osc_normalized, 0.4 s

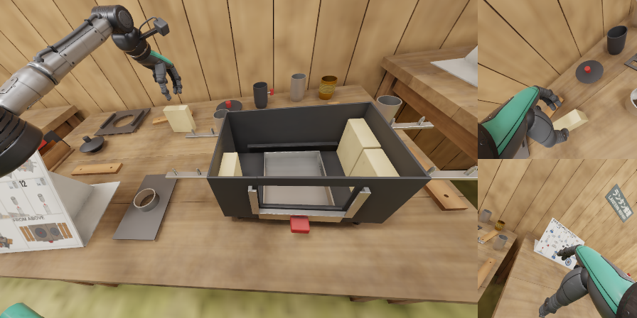R 479 -442 314, 46 1 -89, 89 0 46, 96, tips 16 -13 123, 24 106 124, 6 106 126, -10 40 66, -21 39 59. L 722 453 153, -16 -4 -99, -97 -16 16, 46, tips 15 -16 124, 24 -78 125, 6 -77 125, -10 -41 66, -21 -39 60. Base. Head 20 23. Camera 273 31 389, 61 32 -72, 31 -94 -15

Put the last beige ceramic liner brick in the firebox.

[0.000, 0.000, 0.000, 0.000, 0.000, 0.000, -1.00, 0.000, 0.000, 0.000, 0.000, 0.000, 0.000, 0.000, 0.000, 0.000, 0.000, 0.000, 0.000, 0.000, 0.000, 0.000, -0.007, 0.020, -0.245, 0.007, 0.006, -0.036, 0.04, 0.000, 0.000, 0.000, 0.000, 0.000, 0.000, 0.000, 0.000, 0.000, 0.000, 0.000, 0.000, 0.000, 0.000, 0.000, 0.000, 0.000, 0.000, 0.000, 0.000]
